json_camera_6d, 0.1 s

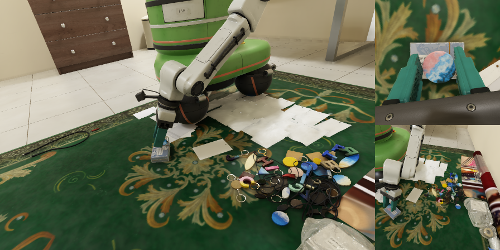R -99 48 720, -29 87 41, -17 -47 87, 44. Camera 448, -13 -86 -49
{"arm": {"position": [-0.099, 0.048, 0.720], "rotation": [-0.942, -0.184, -0.281, -0.169, -0.465, 0.869], "gripper": 0.044}}

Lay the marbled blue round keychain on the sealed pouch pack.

{"arm": {"position": [-0.100, 0.053, 0.721], "rotation": [-0.942, -0.184, -0.282, -0.169, -0.466, 0.869], "gripper": 0.040}}
